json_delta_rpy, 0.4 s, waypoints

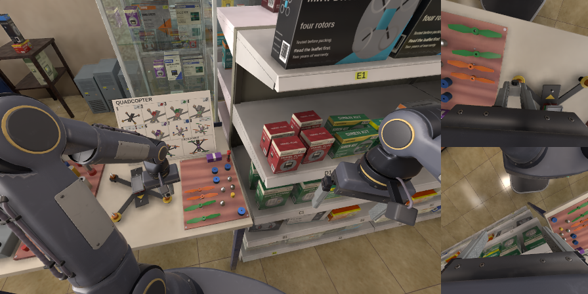R 307 -205 305, 0 0 -100, 0 100 0, 110. L 369 291 84, 0 -1 -100, -53 85 -1, 21. Base. Camera 51 18 702, 68 16 -72, 23 -97 0

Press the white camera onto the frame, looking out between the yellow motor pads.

{"right": {"position": {"x": -0.1, "y": 0.2, "z": 0.0}, "rotation": {"roll": 0.0, "pitch": -0.1, "yaw": 0.0}}, "left": {"position": {"x": -25.3, "y": 94.3, "z": -8.3}, "rotation": {"roll": 0.1, "pitch": 0.2, "yaw": 4.1}, "grip": 0.00}}
